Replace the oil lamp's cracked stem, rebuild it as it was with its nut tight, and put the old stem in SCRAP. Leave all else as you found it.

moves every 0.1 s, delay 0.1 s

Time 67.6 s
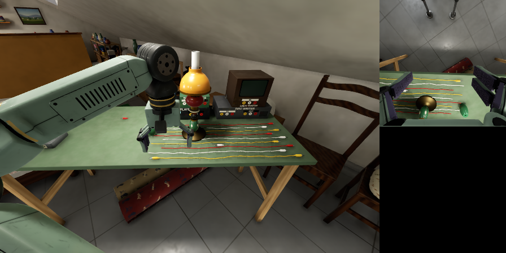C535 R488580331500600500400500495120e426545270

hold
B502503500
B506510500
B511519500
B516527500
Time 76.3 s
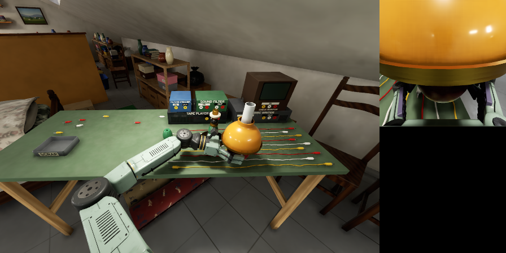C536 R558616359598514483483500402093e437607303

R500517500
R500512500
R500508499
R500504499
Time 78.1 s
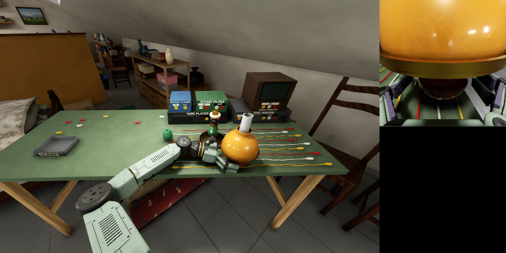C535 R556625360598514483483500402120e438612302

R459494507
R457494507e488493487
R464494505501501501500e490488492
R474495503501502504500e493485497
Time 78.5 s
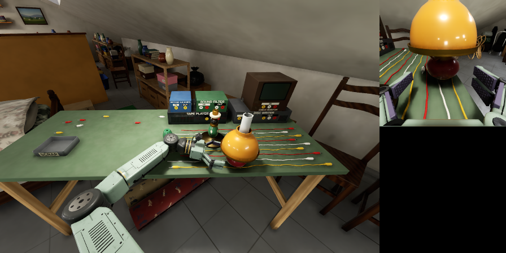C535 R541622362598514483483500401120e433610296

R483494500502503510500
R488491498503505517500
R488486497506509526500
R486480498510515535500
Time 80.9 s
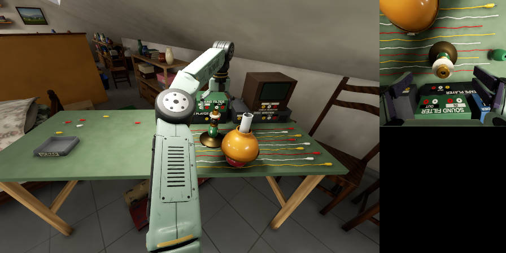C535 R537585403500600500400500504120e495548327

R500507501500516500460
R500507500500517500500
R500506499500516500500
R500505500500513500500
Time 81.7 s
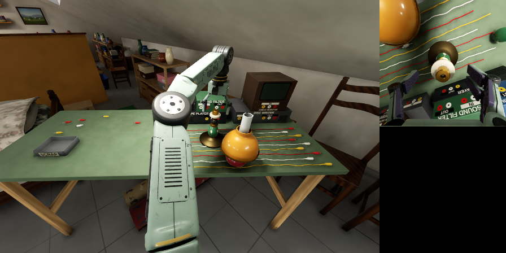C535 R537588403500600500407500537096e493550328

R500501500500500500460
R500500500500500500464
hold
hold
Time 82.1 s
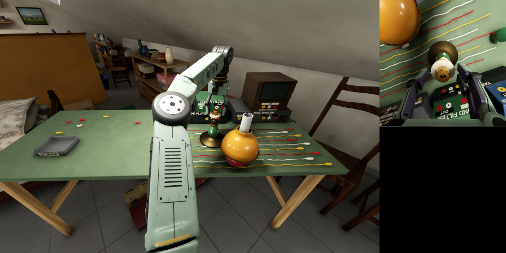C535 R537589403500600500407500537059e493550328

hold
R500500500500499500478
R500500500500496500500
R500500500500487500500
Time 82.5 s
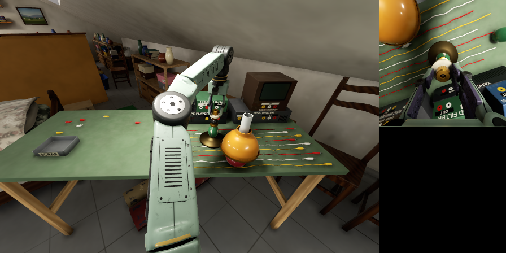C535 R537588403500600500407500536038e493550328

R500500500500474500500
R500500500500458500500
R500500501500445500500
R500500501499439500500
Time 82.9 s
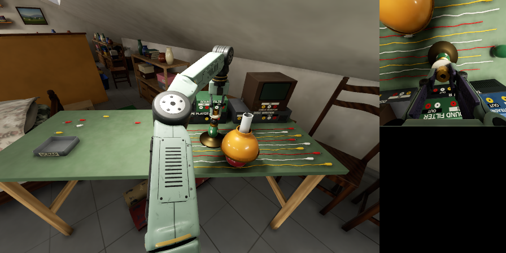C535 R537588403500600500400500502028e493550327

R500500501500439500490
R500500501500439500500e502493497
R500500500500438500500
R500500500500439500500
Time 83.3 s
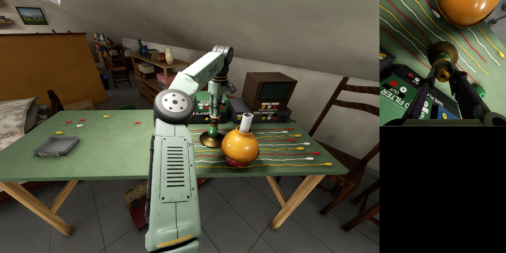C535 R537588403500600500435500424027e494548327

R500500500500439501500
R500500500500437501500
R500500500500438500500
R499500500500439500500
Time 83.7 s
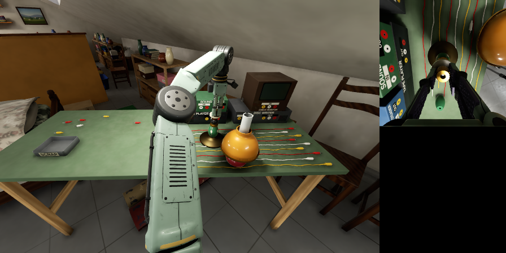C535 R537588403500600500517500402027e495546326

R500500500500439500500
R500500500500437500500
R500500500500437500500
R500500500500438500500
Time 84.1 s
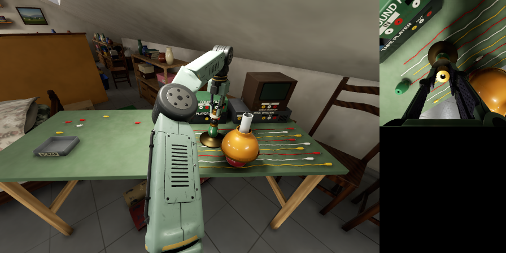C535 R537588403500600500587500450027e495544325

R500500500500439500500e499501500
R500500500500439500500
R500500500500439500500
R500500500500437500500e500500500
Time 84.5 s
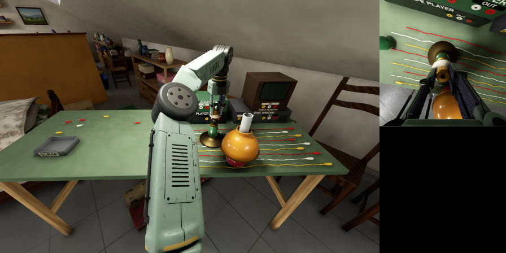C535 R537588403500600500593500535027e495544325

R500500500500438500500
R500500500500437500500
R500500500500437500500e500501502
R500500500500439500500
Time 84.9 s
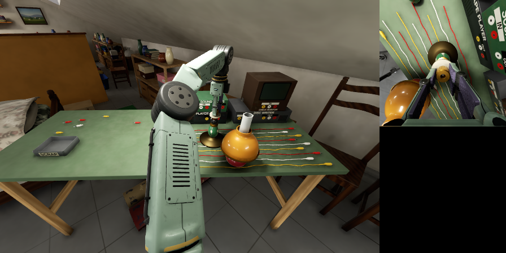C535 R537588403500600500530500595027e496543324

R500500500500440500500
R500500500500448500500
R500500500500460500500
R500500500500477500500
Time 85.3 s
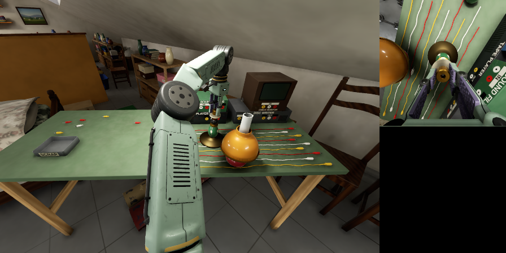C535 R537588403500600500450500587027e496543324

hold
R500500500500498500500
hold
hold
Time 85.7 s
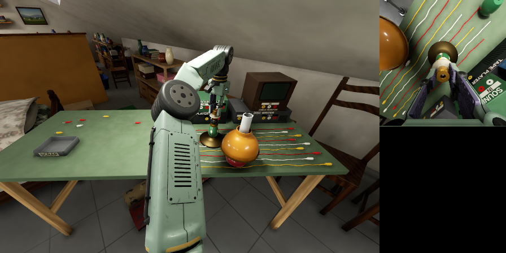C535 R537588403500600500434500575027e496542324

R500500500500501500512
R500500500500503500500
R500500500500513500500
R500500500500526500500
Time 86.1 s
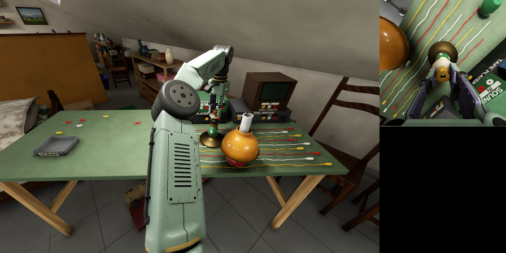C535 R537588403500600500435500576032e496542324

R500500500500541500500
R500500500500553500500
R499500500500560500500
R499500500500561500500
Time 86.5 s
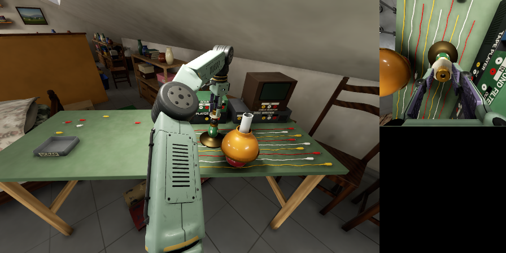C535 R537588403500600500483500599039e495544325

R500500500500561500500
R500501500500561500500
R500500500500561500500
R500500501500560500500
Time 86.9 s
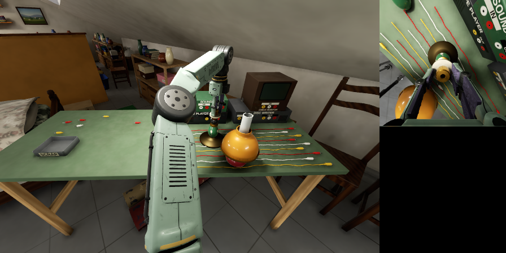C535 R537588403500600500565500576039e494546326

R500500501500561500500
R500500500500561500500
R500500500500562500500
R501500500500562500500
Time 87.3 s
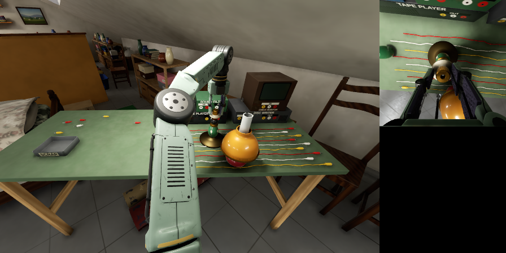C535 R537588403500600500600500500039e494548327

R500501501500561500500
R500500500500562500500
R500500500500561500500
R501500500500561499500
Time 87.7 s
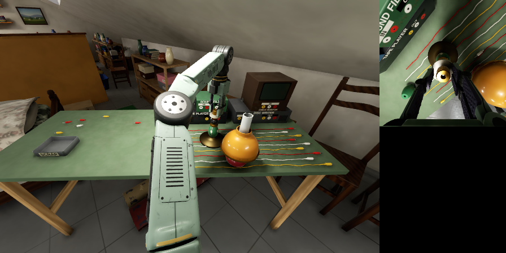C535 R537588403500600500563500423039e494550328

R501500501500561499500
R500500500500561500500
R500500500500561500500
R500500500500561500500
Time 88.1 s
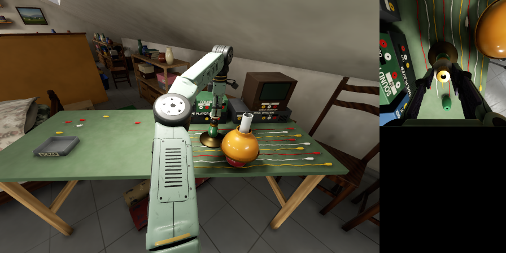C535 R537588403500600500481500402039e494552328

R500500500500562500500
R501500499500559500500
R500500499500551500500
R500500500500540500500
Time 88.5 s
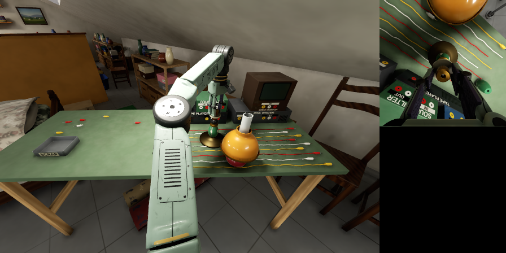C535 R537588403500600500413500451039e494553329

R500500500500523500500
R501500500500508500500
R500500500
R500500500500500500500
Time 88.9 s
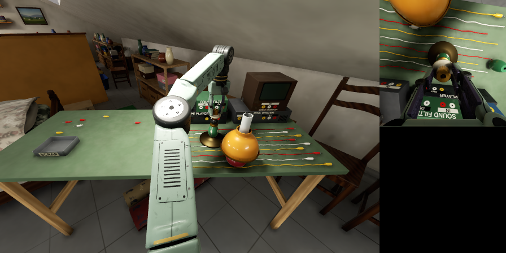C535 R537588403500600500401500486039e494554329

R500500500500500500481
R500500500
R500500500500497500500
R499500500500487500500
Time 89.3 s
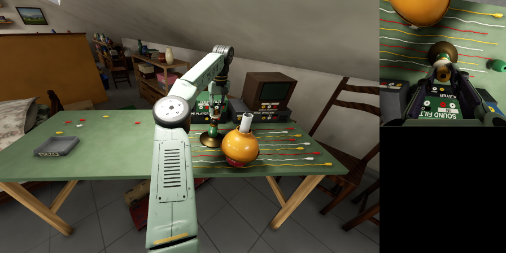C535 R537588403500600500401500486029e494554329

R500500500500474500500
R500500500500459500500
R500500501500447500500
R500500501500441500490
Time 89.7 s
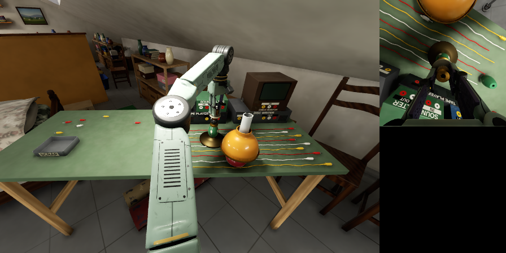C535 R537588403500600500416500445028e493553329

R500500501500439500500
R500500500500440500500
R500500500500438500500
R500500500500438500500
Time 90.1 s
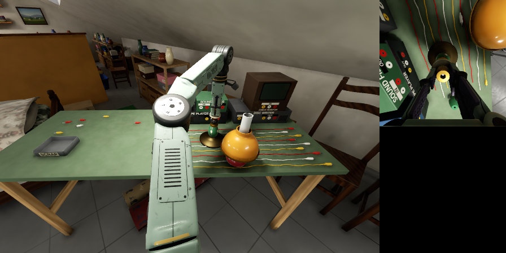C535 R537588403500600500488500401027e493552328

R500500500500440500500
R500500500500439500500
R500500500500438500500e501493497
R500500500500439500500
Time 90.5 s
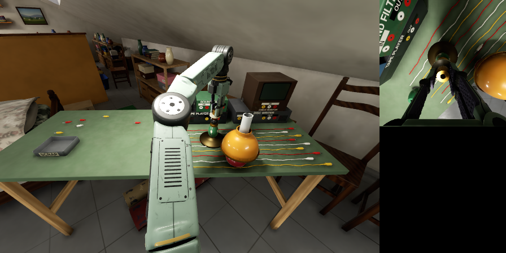C535 R537588403500600500569500427027e493551328

R500500500500440500500
R500500500500439500500
R500500500500438500500
R500500500499438500500
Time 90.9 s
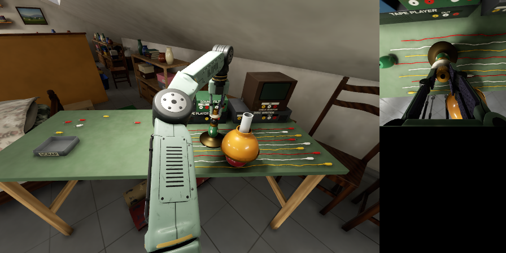C535 R537588403500600500600500506027e493548327

R500500500499440500500
R500500500500439500500
R500500500500439500500
R500500500500440500500
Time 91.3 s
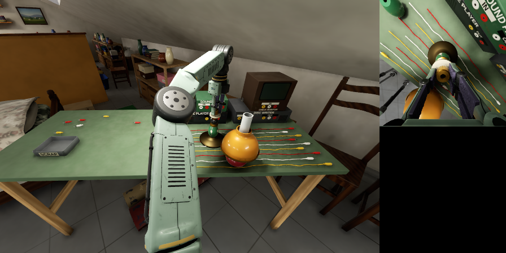C535 R537588403500600500560500580027e494547326

R500500500500439500500
R500500500500440500500
R500500500500440500500
R500500500500450500500
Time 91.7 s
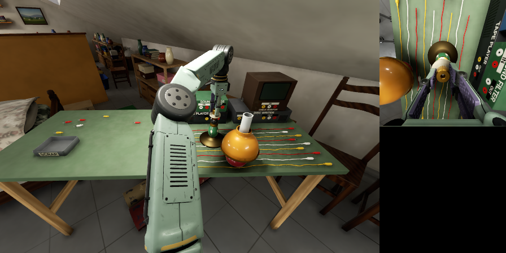C535 R537588403500600500478500597027e494545325

R500500500500460500500
R500500500500477500500
hold
hold
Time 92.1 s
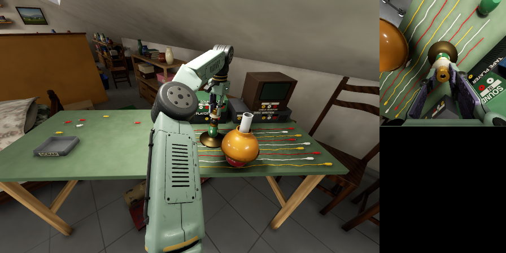C535 R537588403500600500435500576027e495543324

hold
R500500500500500500512
R500500500500503500500
R500500500500513500500
R500500500500526500500
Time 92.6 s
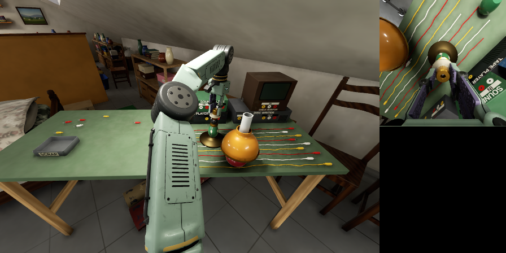C535 R537588403500600500436500577033e495543324

R500500500500541500500
R500500500500554500500
R499500500500560500500
R499500500500561500500
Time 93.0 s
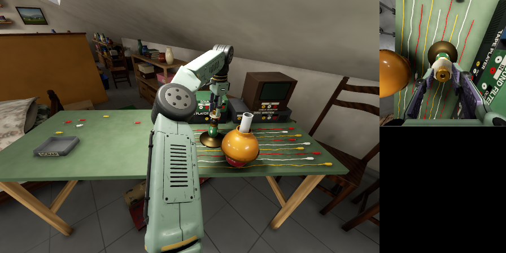C535 R537588403500600500485500599039e494545325

R500500500500560500500e500502501
R500500500500561500500
R501500500500561500500
R500500501500562500500
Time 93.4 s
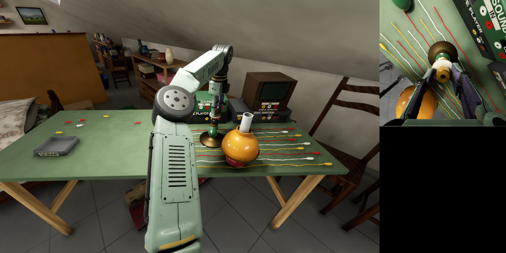C535 R537588403500600500565500576039e494546326

R500500501501561500500
R500500500501560500500
R500500500500562500500
R500501501500561500500
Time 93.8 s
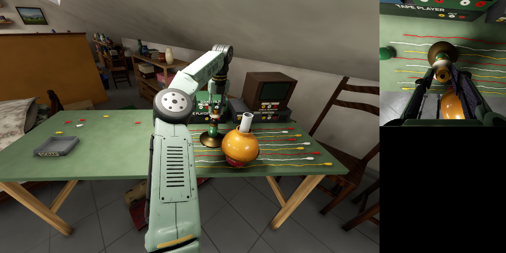C535 R537588403500600500600500498039e493548327

R500500501500561500500
R500500500501562500500
R501500500500562500500
R500500500500561500500
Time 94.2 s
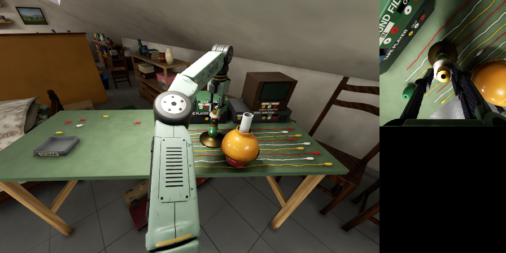C535 R537588403500600500562500422040e494550328

R501500500500561500500
R500500500501561500500
R501500500500561500500
R500500500500560500500
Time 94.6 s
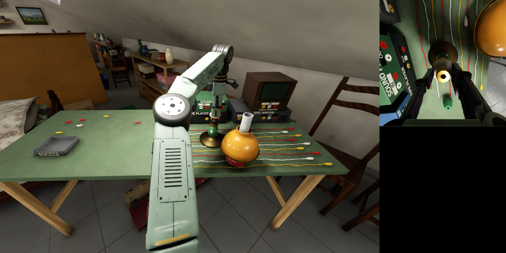C535 R537588403500600500479500402039e493552328

R501500500500562500500
R500500499500560500500
R500500499500551500500
R500500500500540500500
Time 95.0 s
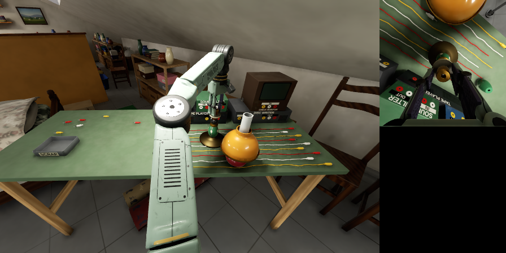C535 R537588403500600500412500452039e494553329

R500500500500523500500
hold
hold
hold
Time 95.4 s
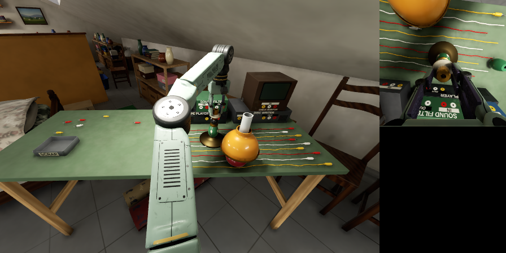C535 R537588403500600500401500488039e494554329

R500500500501500500481
R500500500501497500500
R499500500500487500500
R500500501500474500500
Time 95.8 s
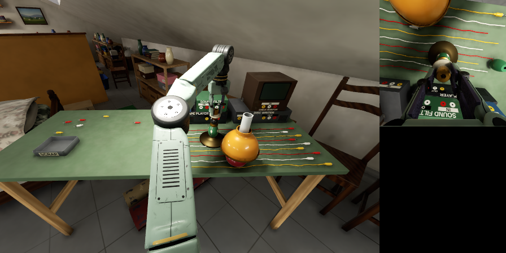C535 R537588403500600501401500485030e493554329

R500500501500459500500
R500500501500447500500
R500500501500441500500
R500500501500439500490
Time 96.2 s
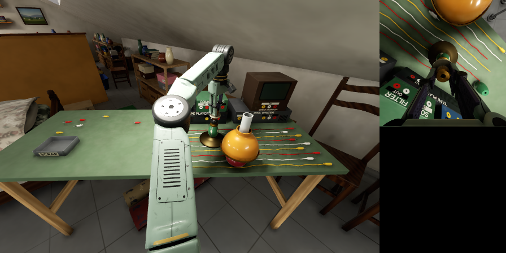C535 R537588403500600500429500429028e493553329

R500500501500439500500
R500500501500438500500
R500500500500438500500e500493497
R500500500500439500500
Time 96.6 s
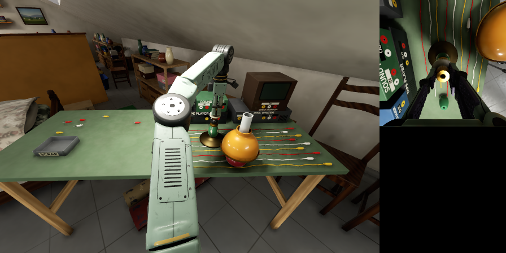C535 R537588403500600500509500400027e494552328

R500500500500440500500
R500500500500439500500
R500500500500439500500
R500500500500439500500
